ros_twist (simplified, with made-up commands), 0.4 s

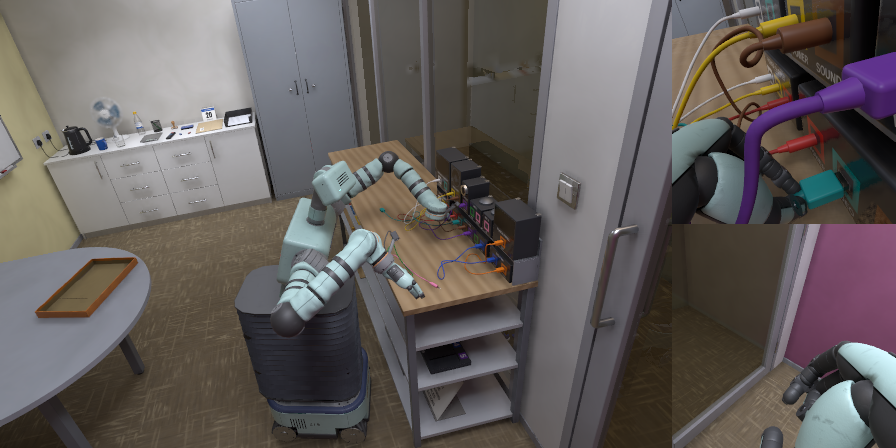R 471 -404 242, 46 24 -85, 47 -88 0, 13, tips 14 21 90, 14 57 91, 5 37 62. L 639 311 40, 54 20 -82, 34 -94 0, 0, tips 11 -33 104, 13 -47 105, 5 -37 53. Base. Camera 451 -1340 1013, -17 86 -49, 98 11 -13

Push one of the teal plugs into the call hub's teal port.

right_twist: {linear: {x: 0.000, y: 0.000, z: 0.000}, angular: {x: 0.00, y: 0.00, z: 0.00}}
right_gripper: {position: 0.013}
right_thumb: {thumb_x: 0.000, thumb_y: 0.000, thumb_z: 0.000}
right_index: {index_x: 0.000, index_y: 0.000, index_z: 0.000}
right_middle: {middle_x: 0.000, middle_y: 0.000, middle_z: 0.000}
left_twist: {linear: {x: 0.001, y: 0.002, z: -0.002}, angular: {x: 0.00, y: 0.01, z: 0.01}}
left_gripper: {position: 0.000}
left_thumb: {thumb_x: -0.001, thumb_y: 0.012, thumb_z: 0.005}
left_index: {index_x: -0.002, index_y: -0.011, index_z: 0.005}
left_middle: {middle_x: 0.000, middle_y: 0.001, middle_z: 0.006}
cmd_vel: {linear: {x: 0.000, y: 0.000}, angular: {z: 0.000}}
